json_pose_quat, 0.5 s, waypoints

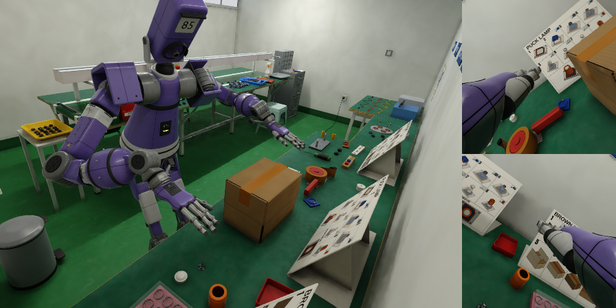R 532 -214 993, 32 6 -94, 93 16 33, 30, tips 55 104 74, 26 144 96, 4 153 102, -18 145 98. L 382 415 989, 28 7 -96, -95 -11 -29, 30, tips 55 -104 74, 26 -144 97, 4 -154 102, -18 -145 98. Base. Camera 991 -543 1522, -62 63 -46, 68 73 8
{"right": {"position": [0.532, -0.214, 0.993], "rotation": [0.104, 0.635, 0.755, 0.131], "gripper": 0.030, "thumb": [0.055, 0.104, 0.074], "index": [0.026, 0.144, 0.096], "middle": [0.004, 0.153, 0.102], "ring": [-0.018, 0.145, 0.098]}, "left": {"position": [0.382, 0.415, 0.989], "rotation": [0.123, -0.740, 0.656, -0.081], "gripper": 0.030, "thumb": [0.055, -0.104, 0.074], "index": [0.026, -0.144, 0.097], "middle": [0.004, -0.154, 0.102], "ring": [-0.018, -0.145, 0.098]}, "base": [0.000, 0.000, 0.000]}

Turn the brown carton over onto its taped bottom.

{"right": {"position": [0.530, -0.212, 0.994], "rotation": [0.106, 0.634, 0.755, 0.131], "index": [0.027, 0.145, 0.095]}, "left": {"position": [0.379, 0.417, 0.989], "rotation": [0.123, -0.740, 0.656, -0.083], "index": [0.027, -0.143, 0.097]}, "base": [-0.076, 0.050, 0.099]}
